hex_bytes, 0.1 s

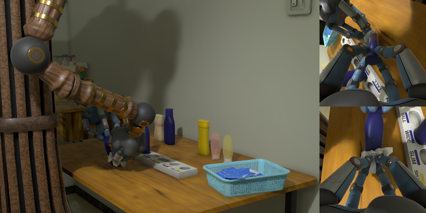R -160 445 1654, -37 67 64, 85 53 -7, 0, tips 0 -10 181, 13 3 182, 2 9 180, -11 -4 180. L -217 391 1765, 38 62 -68, -92 14 -37, 24, tips 0 21 178, 21 0 180, 2 -23 178, -22 -2 178. Camera 495, 0 15 99, 100 1 0

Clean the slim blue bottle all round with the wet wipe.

87477B81877176D7F7FFF8008008008008008008008008008008008007F57FF7FB801800885F40800800800800800800800800800800800800
